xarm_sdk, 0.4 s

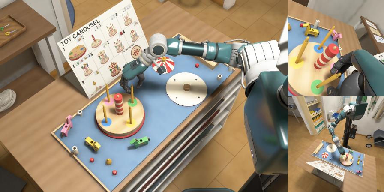R 418 -387 159, 1 6 -100, 96 27 2, 26, tips 15 27 124, 24 68 126, 6 67 125, -10 40 65, -21 39 59. Base. Camera 392 365 1193, -1 -56 -83, -100 2 1
arm.set_servo_cartesian([418.4, -386.6, 158.9, 178.7, -3.4, 105.9])
arm.set_gripper_position(228)
arm.move_thumb(14.6, 26.8, 124.0)
arm.move_index(23.8, 67.9, 125.8)
arm.move_middle(6.3, 67.1, 125.3)
arm.move_ring(-9.8, 39.9, 64.6)
arm.move_little(-21.2, 38.9, 59.0)
base.move(0.0, 0.0, 0.0)

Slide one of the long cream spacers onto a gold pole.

arm.set_servo_cartesian([419.2, -386.8, 187.0, 178.6, -3.4, 105.9])
arm.set_gripper_position(232)
arm.move_thumb(14.7, 26.4, 124.1)
arm.move_index(23.8, 67.4, 125.2)
arm.move_middle(6.3, 67.3, 124.6)
arm.move_ring(-9.8, 40.0, 64.9)
arm.move_little(-20.8, 38.8, 59.3)
base.move(0.0, -0.1, 0.0)
